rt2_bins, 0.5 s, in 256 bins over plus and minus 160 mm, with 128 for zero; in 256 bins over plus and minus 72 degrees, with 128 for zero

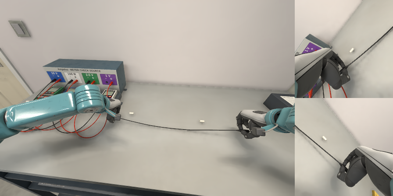R 499 -335 44, 0 -9 -100, 100 0 0, 0, tips 20 36 106, 19 55 107, 6 45 63. L 537 193 25, 1 9 -100, -99 10 0, 0, tips 18 -35 105, 19 -55 108, 7 -44 65. Base. Head 6 38. Camera 193 9 423, 79 8 -61, 10 -100 0

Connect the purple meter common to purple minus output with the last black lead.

0 116 146 168 129 130 154 255 128 128 128 128 128 128 128 128 128 111 127 180 127 129 103 255 128 128 128 128 128 128 128 127 128 128 128 128 128 128
